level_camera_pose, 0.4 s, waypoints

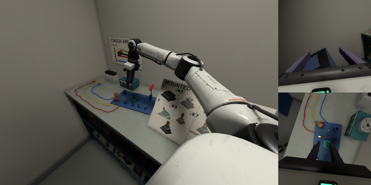R -69 320 589, -18 98 11, 40 -3 92, 41. L -585 33 -173, -78 26 56, 62 34 71, 128. Base. Head -42 34. Camera 1375, 0 56 83, 100 0 0
R483580397482598511540497592041 L354508207422526556562534571128 B500500500 E500500

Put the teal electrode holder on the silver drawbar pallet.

R490608403500600500533500595041
